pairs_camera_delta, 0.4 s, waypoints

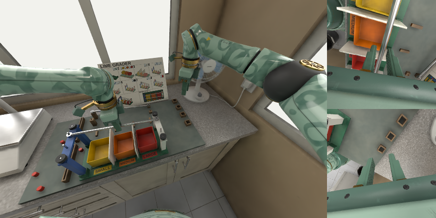R 104 -90 524, 0 72 70, 42 -63 65, 31. L -190 71 459, 1 72 70, -33 -65 68, 22. Base. Camera 533, 0 -72 -70

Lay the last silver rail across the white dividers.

R: position x=+0 y=+0 z=+0 | L: position x=+0 y=-9 z=-8 grip=-1 | base forward=+0 left=+0 turn_left=+0.0
